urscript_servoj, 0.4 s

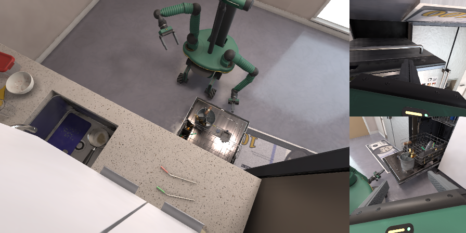R joints 22 -7 -26 101 54 102 66, 371 -244 733, 42 74 -52, 90 -40 16, 110. L joints 103 109 17 94 92 80 145, 363 487 154, 95 28 10, -30 93 20, 0. Torso joints 47. Base. Camera 1317 293 2000, -30 -16 -94, -49 87 1
servoj([0.3755, -0.1186, -0.4519, 1.7568, 0.9366, 1.7847, 1.1579]) # right
rq_move(0) # right
servoj([1.7930, 1.9001, 0.2934, 1.6406, 1.6084, 1.3998, 2.5284]) # left
rq_move(255) # left
set_torso([0.047])
set_base([0.000, 0.000, 0.0000])

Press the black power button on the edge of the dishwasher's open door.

servoj([0.3756, -0.1185, -0.4519, 1.7579, 0.9364, 1.7843, 1.1571]) # right
servoj([1.7094, 1.8904, 0.3957, 1.4914, 1.6593, 1.3146, 2.6574]) # left
rq_move(243) # left
